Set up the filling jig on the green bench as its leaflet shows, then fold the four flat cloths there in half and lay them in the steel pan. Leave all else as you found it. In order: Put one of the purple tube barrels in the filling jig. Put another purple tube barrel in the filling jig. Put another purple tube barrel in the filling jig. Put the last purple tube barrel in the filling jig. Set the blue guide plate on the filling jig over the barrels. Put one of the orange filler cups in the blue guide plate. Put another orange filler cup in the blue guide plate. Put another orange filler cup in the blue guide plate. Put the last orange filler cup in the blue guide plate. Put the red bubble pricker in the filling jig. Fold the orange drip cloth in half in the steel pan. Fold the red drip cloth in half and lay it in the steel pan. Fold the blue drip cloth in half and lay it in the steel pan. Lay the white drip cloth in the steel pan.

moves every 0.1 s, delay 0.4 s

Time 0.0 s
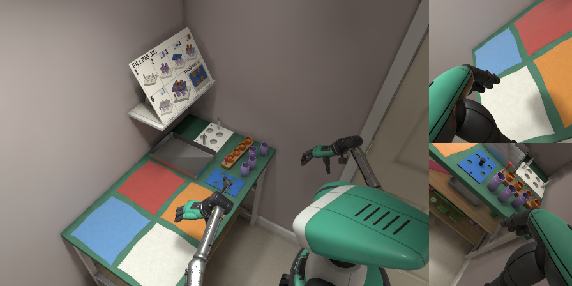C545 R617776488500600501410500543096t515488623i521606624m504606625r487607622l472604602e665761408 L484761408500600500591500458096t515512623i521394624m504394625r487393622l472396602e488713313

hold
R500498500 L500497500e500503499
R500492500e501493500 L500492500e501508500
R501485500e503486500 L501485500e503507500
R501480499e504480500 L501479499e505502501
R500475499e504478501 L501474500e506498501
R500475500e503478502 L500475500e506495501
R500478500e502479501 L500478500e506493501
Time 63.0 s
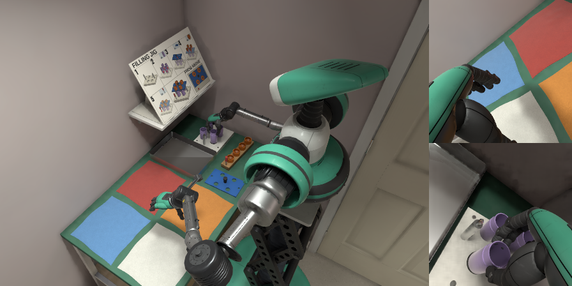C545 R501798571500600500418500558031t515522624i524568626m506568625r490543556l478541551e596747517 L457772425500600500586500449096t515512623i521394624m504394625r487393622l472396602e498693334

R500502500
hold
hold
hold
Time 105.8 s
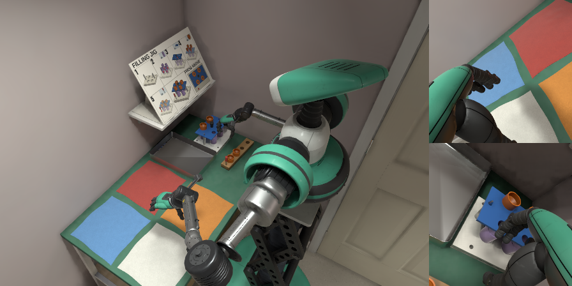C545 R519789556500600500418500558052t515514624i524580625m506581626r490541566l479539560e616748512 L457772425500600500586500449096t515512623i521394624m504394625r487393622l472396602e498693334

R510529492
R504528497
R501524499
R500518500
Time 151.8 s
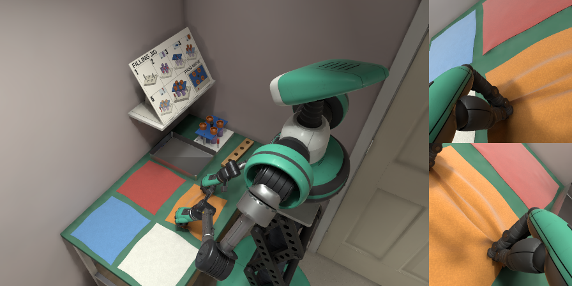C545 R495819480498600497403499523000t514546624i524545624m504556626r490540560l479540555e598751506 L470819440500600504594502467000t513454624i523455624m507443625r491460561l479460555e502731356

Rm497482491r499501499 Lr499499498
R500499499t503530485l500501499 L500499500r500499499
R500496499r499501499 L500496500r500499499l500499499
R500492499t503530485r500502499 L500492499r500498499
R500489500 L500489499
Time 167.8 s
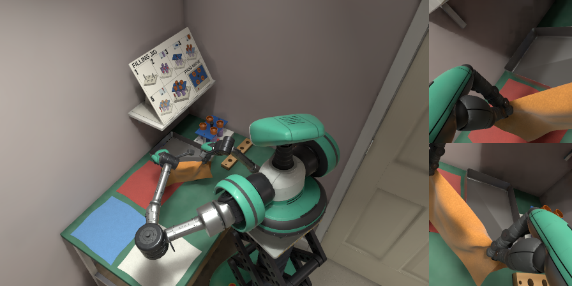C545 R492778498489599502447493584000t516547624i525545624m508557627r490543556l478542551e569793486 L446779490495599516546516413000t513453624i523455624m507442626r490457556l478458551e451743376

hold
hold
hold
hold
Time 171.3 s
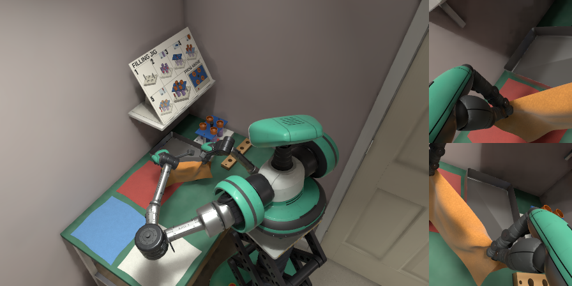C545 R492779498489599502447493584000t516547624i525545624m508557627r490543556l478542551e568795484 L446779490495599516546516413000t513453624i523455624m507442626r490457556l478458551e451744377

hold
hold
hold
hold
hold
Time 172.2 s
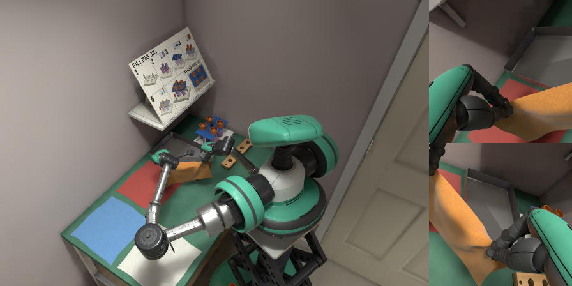C545 R492779498489599502447493584000t516547624i525545624m508557627r490543556l478542551e568795484 L446779490495599516546516413000t513453624i523455624m507442626r490457556l478458551e451744377

hold
hold
hold
hold
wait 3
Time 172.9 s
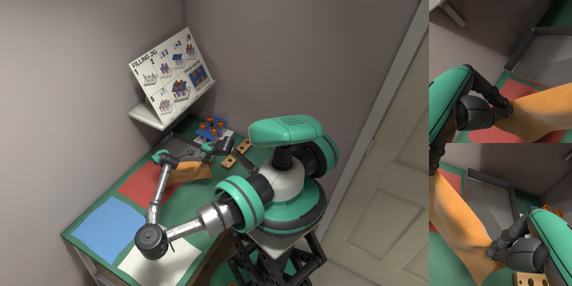C545 R492779498489599502447493584000t516547624i525545624m508557627r490543556l478542551e568795484 L446779490495599516546516413000t513453624i523455624m507442626r490457556l478458551e451744377

hold
hold
hold
R499500499 L498500501500501500500
R497500499501501501500 L497500503501502501500
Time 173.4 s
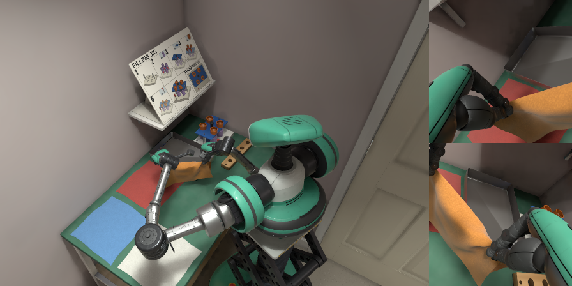C545 R492779498489599502447493584000t516547624i525545624m508557627r490543556l478542551e568795484 L446779490495599516546516413000t513453624i523455624m507442626r490457556l478458551e451744377

R495500499501503501500e497498505 L495500505502502501500
R493501499501504501500e496496508 L493501506503503501500
R490501498501505502500e495496506 L491501509505504502500
R488501498501506502500e494495505 L489501511505505503500
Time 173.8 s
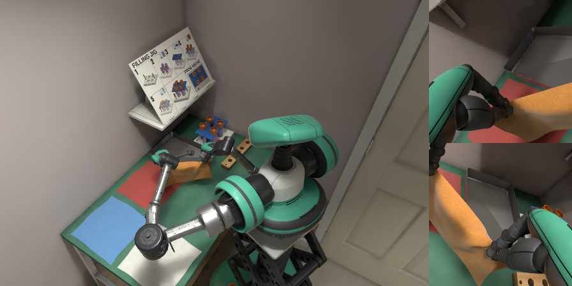C545 R492779498489599502447493584000t516547624i525545624m508557627r490543556l478542551e568794484 L445779490495599516545516412000t513453624i523455624m507442626r490457556l478458551e451744377

R487502497501507502500e493493507 L487502513506506503500
R485502497502508503500e492491508 L484502514507507503500
R483502497502508503500e490491507 L484503515507508503500
R483502497502508503500e489491505 L484503516507508503500
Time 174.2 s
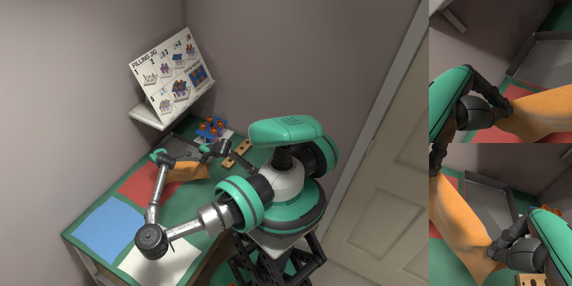C545 R489779497487599504452490587000t516547624i525545624m508557627r490543556l478542551e566793486 L442779493494598520541521411000t513453624i523455624m507442626r490457556l478458551e451745377

R483504499501509503500e489490504 L484503517507507503500
R483504500501509503500e489489504 L485503517506507502500
R483505502501508502500e489488505 L487505518505508501500
R483506503501508501500e488487505 L488506519504508501500
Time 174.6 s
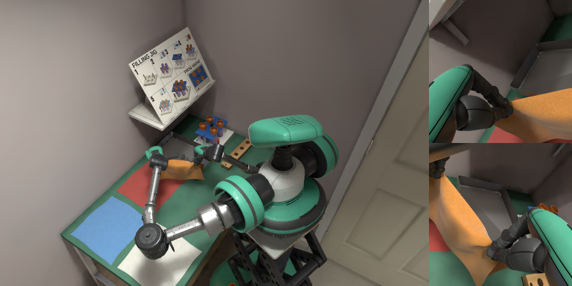C545 R482780496484598508463486592000t516547624i525545624m508557627r490543556l478542551e562789489 L436780500492595530530531410000t513453624i523455624m507442626r490457556l478458551e450747379

R483506504501508501500e488486505 L488506520504508501500
R484507504501508501500e488485504 L488507519503508501500
R485507505501508501500m497480489e489485504 L489507519503508501500
R487507506501508502500e490486504 L491507519503507501500
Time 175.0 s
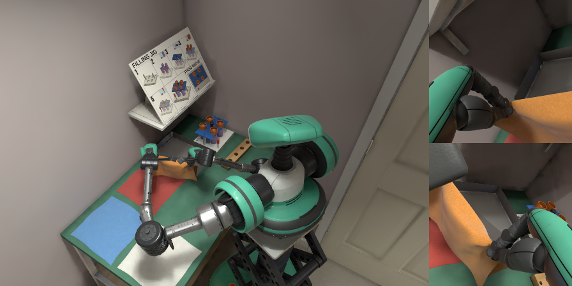C545 R474782496482598513476483595000t516547624i525545624m508557627r490543556l478542551e557785491 L429782507493592538518539410000t513453624i523455624m507442626r490457556l478458551e449751384

R491508509501506501500e494489507 L495508520503506501500
R496509512500505501500e498492510 L499509520502505501500
R500510514500504501500e502494513 L503510520501503500500
R502510516e504496515 L505510521501502500500
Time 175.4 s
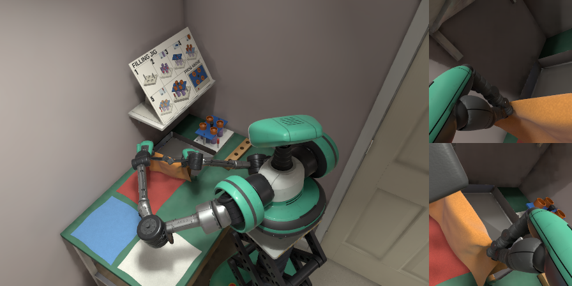C545 R467785498482597517488481597000t515547624i525545624m507557627r490543556l478542551e552778493 L424785516497590543507543410000t513453624i523455624m507442626r490457556l478458551e449755394

R506509517500501500500e507497518 L508509520501502501500
R509509517500501500500e509498520 L510508519501501501500
R510507518e511497521 L511507519
R511507518e512497521 L511507518
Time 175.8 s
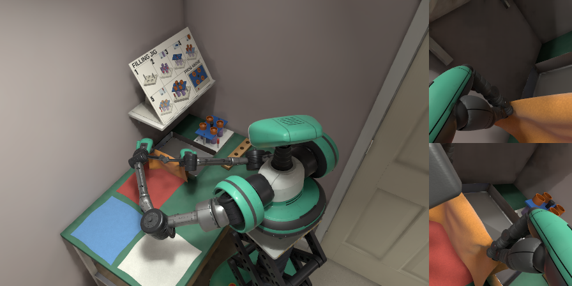C545 R464789503482597519497480598000t515547624i525545624m506557627r490543556l478542551e550774497 L423789525500589546500546411000t513453624i523455624m507442626r490457556l478458551e450760404

R511505516e511495520 L511505516
R510505514e510494518 L509505514
R508504512e508494514 L508504512
R506503509e506496510 L506504509
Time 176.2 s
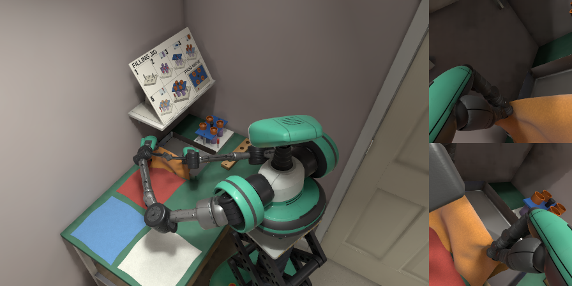C545 R467794511482596520498480598000t515547624i525545624m506557627r490543556l478542551e554773505 L426794534501589546498546411000t513453624i523455624m507442626r490457556l478458551e452763412

R504502506e504498506 L504503506
R503502504 L503501504
L502500502
hold
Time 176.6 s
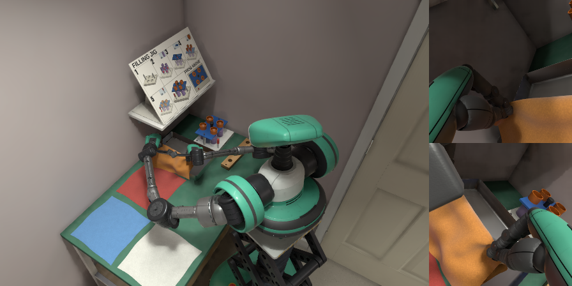C545 R471796518482596520498480598000t515547624i525545624m506557627r490543556l478542551e559771513 L430796540501588547498547412000t513453624i523455624m507442626r490457556l478458551e453764417

R500499500
hold
hold
hold
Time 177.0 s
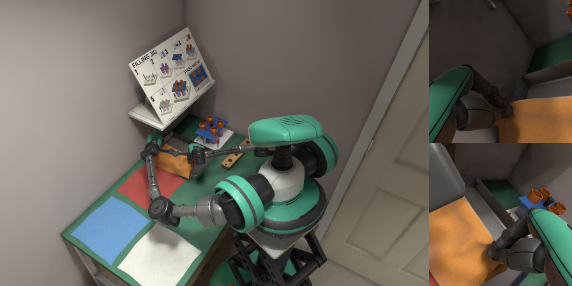C545 R473797520482596520498480598000t515547624i525545624m506557627r490543556l478542551e560770515 L431797543501588547498547412000t513453624i523455624m507442626r490457556l478458551e454764419

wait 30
R501501501 L501500501
R503502503 L502501503
R504503505 L504503505
R506504508 L506504507
R507505510 L508506510
R508507511 L509507512
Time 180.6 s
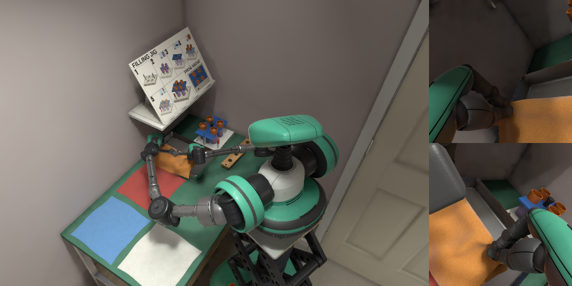C545 R473797520482596520498480598000t515547624i525545624m506557627r490543556l478542551e560771515 L432797543501588547498547412000t513453624i523455624m507442626r490457556l478458551e454764419

R509508512 L509507512
R509508512 L509506512
R509507513500501500500 L509507512
R509507512 L509507512
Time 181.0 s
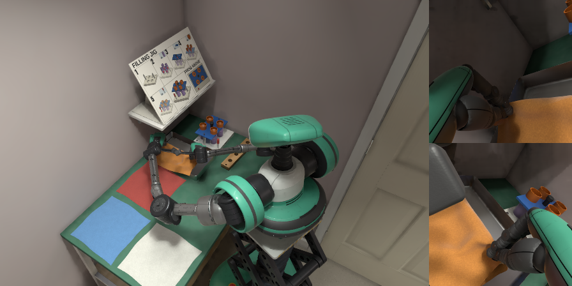C545 R475799524482596520498480598000t515547624i525545624m506557627r490543556l478542551e563772517 L434799546501588547498547412000t513453624i523455624m507442626r490457556l478458551e455765422

R509508512 L509508512
R509508512 L508508512
R508509512e510500507 L508508512
R508509512 L508508511
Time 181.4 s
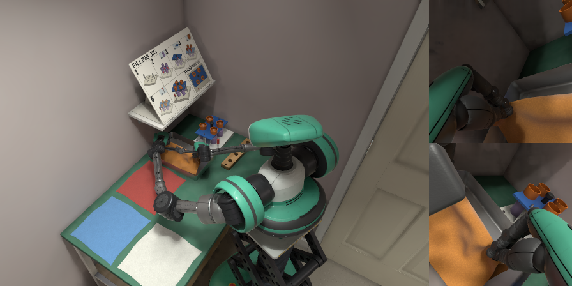C545 R479803529483596520499480598000t515547624i525545624m506557627r490543556l478542551e568773519 L438803552501588547498547412000t513453624i523455624m507442626r490457556l478458551e457767427

R508509511 L508509511
R508509511 L508509511
R508509512 L508509512
R507509511 L508509511
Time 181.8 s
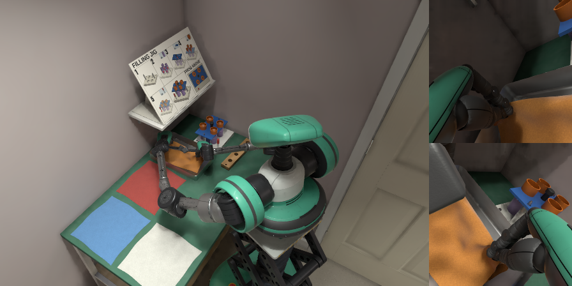C545 R483807535483597520499480598000t515547624i525545624m506557627r490543556l478542551e573775522 L441806557501588547498547412000t513453624i523455624m507442626r490457556l478458551e461768433

R507508509 L507508510
R505506507 L505506507
R504504505 L503504505
R503502504 L502502503
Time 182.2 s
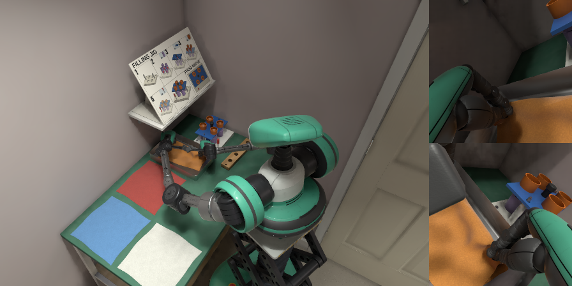C545 R486811540483597520498480598000t515547624i525545624m506557627r490543556l478542551e577776524 L445811563501588547498547412000t513453624i523455624m507442626r490457556l478458551e465769439

L502501502
R500500500
hold
hold
